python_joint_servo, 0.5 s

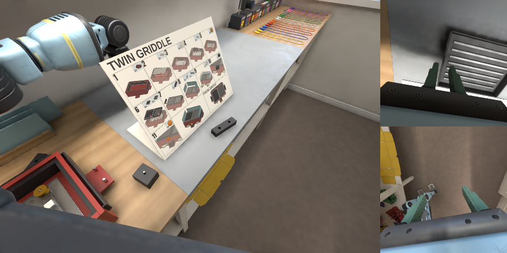R joints 139 106 -93 134 97 -105 -136, 282 -462 113, 1 0 -100, -26 -97 0, 80. L joints 122 36 -96 61 94 -89 -95, 643 324 57, -2 1 -100, 87 -49 -2, 24. Torso joints 381. Base. Head 10 50. Camera 199 14 429, 63 11 -77, 17 -98 0
right.servo_j([2.418, 1.858, -1.627, 2.345, 1.692, -1.827, -2.376])
right.gripper.move(0.080)
left.servo_j([2.129, 0.628, -1.669, 1.067, 1.638, -1.556, -1.650])
left.gripper.move(0.024)
torso.move(0.381)
base.move(0.000, 0.000, 0.000)
head.move(0.175, 0.876)

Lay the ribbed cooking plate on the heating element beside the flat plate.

left.servo_j([2.075, 0.622, -1.670, 1.057, 1.614, -1.517, -1.656])
